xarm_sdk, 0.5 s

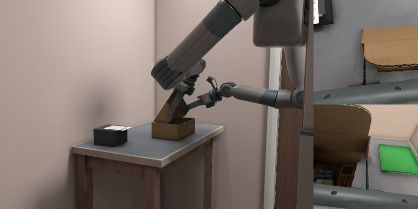R 534 -219 126, 90 -3 -44, -6 -100 -4, 2. L 525 -41 131, 47 0 -88, 6 -100 4, 2. Base. Camera -190 1446 392, 47 -87 -13, -88 -47 0
right.set_servo_cartesian([533.9, -219.5, 126.1, -175.0, -64.1, -7.7])
right.set_gripper_position(14)
left.set_servo_cartesian([524.7, -41.4, 131.1, 177.6, -27.9, 4.7])
left.set_gripper_position(14)
base.move(0.0, 0.0, 0.0)

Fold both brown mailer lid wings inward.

right.set_servo_cartesian([528.2, -219.3, 117.5, -172.3, -69.7, -10.2])
right.set_gripper_position(20)
left.set_servo_cartesian([518.9, -41.6, 120.6, 176.6, -33.9, 5.3])
left.set_gripper_position(20)
base.move(-0.1, -0.1, 0.0)
